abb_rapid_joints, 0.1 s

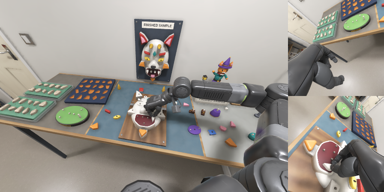R joints 87 70 -92 123 89 -48 -6, 389 -197 99, 0 0 -100, 53 85 0, 0, tips 15 40 124, 17 52 126, 6 44 74, -10 40 66, -21 39 60. L joints 86 118 -65 137 93 -66 22, 273 419 225, 0 0 -100, -100 0 0, 24, tips 15 -20 124, 15 -74 125, 6 -44 74, -10 -40 66, -21 -39 59. Torso joints 293. Base. Camera 88 -29 550, 69 -27 -68, -35 -94 1
T_ROB_R: MoveAbsJ [87.4,70.1,-92.3,123.1,88.8,-48.2,-6.2], vmax, fine, tool0;
T_ROB_R: g_MoveTo 0.0;
T_ROB_R: Set_thumb [15.4,39.7,124.5];
T_ROB_R: Set_index [16.8,52.3,125.6];
T_ROB_R: Set_middle [6.0,43.8,74.3];
T_ROB_R: Set_ring [-9.8,40.1,66.3];
T_ROB_R: Set_little [-21.2,39.3,60.0];
T_ROB_L: MoveAbsJ [85.8,117.9,-64.7,136.5,92.9,-66.5,22.5], vmax, fine, tool0;
T_ROB_L: g_MoveTo 24.5;
T_ROB_L: Set_thumb [14.9,-19.5,124.2];
T_ROB_L: Set_index [15.2,-74.3,125.1];
T_ROB_L: Set_middle [6.3,-43.7,74.3];
T_ROB_L: Set_ring [-10.0,-40.0,66.0];
T_ROB_L: Set_little [-21.4,-39.1,59.4];
Set_torso [293.4];
Set_base [0.0,0.0,0.0];

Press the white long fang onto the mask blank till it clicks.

T_ROB_R: MoveAbsJ [86.9,70.0,-92.5,123.0,88.3,-47.7,-6.3], vmax, fine, tool0;
T_ROB_R: Set_thumb [17.4,59.7,116.5];
T_ROB_R: Set_index [20.8,32.3,116.6];
T_ROB_R: Set_middle [6.0,43.8,71.3];
T_ROB_R: Set_ring [-9.8,40.0,63.3];
T_ROB_R: Set_little [-21.2,39.3,57.0];
T_ROB_L: Set_thumb [14.6,-19.5,124.2];
T_ROB_L: Set_index [15.6,-74.1,125.2];
T_ROB_L: Set_middle [6.3,-43.7,75.0];
T_ROB_L: Set_ring [-10.0,-40.0,65.3];
T_ROB_L: Set_little [-20.7,-38.6,59.5];
